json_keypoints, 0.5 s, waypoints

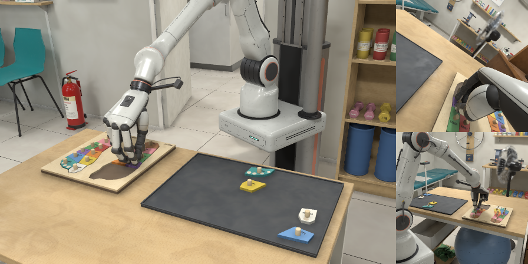R 669 98 42, 2 3 -100, 93 35 3, 6, tips 21 53 176, 34 79 178, 9 81 178, -14 58 88, -30 57 79. Camera 1140 1083 588, -53 -74 -40, -80 60 -4
{"arm": {"points": [665.6, 93.5, 161.6, 656.5, 93.0, 41.3, 680.7, 102.1, 42.2], "thumb": [21.2, 53.1, 176.5], "index": [34.2, 79.4, 178.5], "middle": [8.7, 81.1, 177.5], "ring": [-14.3, 57.7, 88.1], "little": [-30.1, 57.0, 79.3]}}

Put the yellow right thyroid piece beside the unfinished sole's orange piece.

{"arm": {"points": [665.3, 94.2, 171.9, 652.6, 92.6, 51.4, 683.6, 104.4, 52.6], "thumb": [21.1, 49.5, 176.5], "index": [33.8, 84.6, 177.9], "middle": [8.7, 83.7, 177.5], "ring": [-14.3, 57.5, 92.5], "little": [-30.2, 55.9, 83.1]}}
